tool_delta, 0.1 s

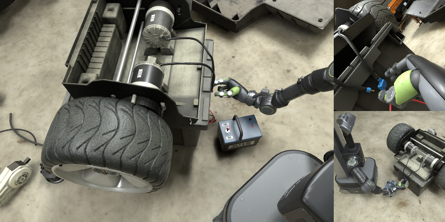R 107 900 572, -97 -11 -22, -23 9 97, 33, tips 16 25 113, 25 74 114, 7 75 114, -12 46 64, -26 44 58. Camera 1119, -9 88 47, 99 10 0

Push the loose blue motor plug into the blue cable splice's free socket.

R500501503500500500501t500500500i500502500m500500500r500500500l500500500
